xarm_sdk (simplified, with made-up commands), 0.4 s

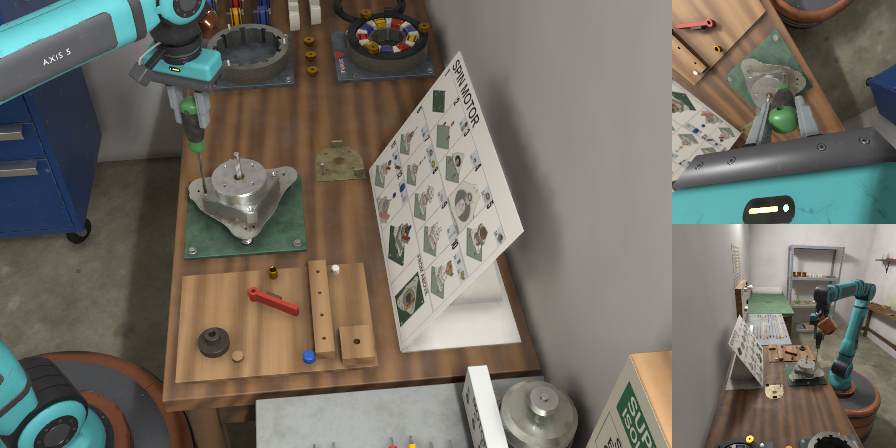R 456 125 1042, -1 0 -100, -70 71 1, 31. Camera 233 -841 1801, 30 62 -73, 89 -46 -1
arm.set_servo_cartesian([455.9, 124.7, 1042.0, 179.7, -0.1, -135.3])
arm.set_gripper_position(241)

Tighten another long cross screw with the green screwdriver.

arm.set_servo_cartesian([455.5, 123.1, 1040.9, 179.9, 0.3, -192.5])
arm.set_gripper_position(167)
